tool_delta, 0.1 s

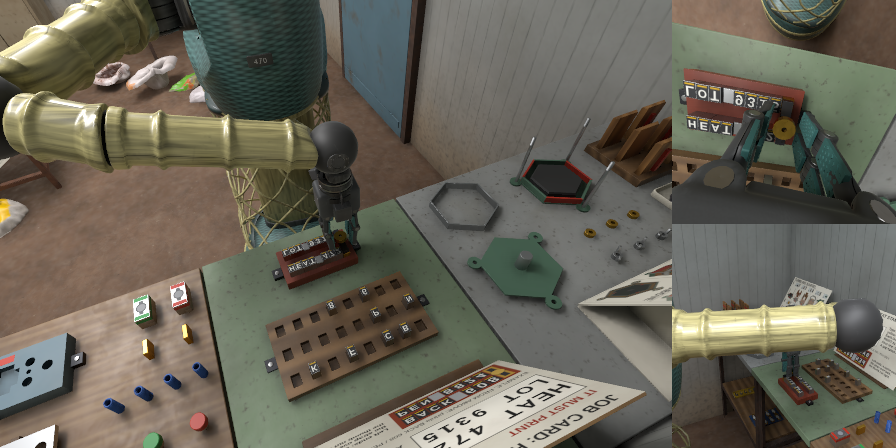R -31 612 493, 0 100 0, 96 0 28, 36. Base. Camera 1529, -5 76 65, 100 6 0

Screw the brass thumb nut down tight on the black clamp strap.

R500500500500500462500 B500500500
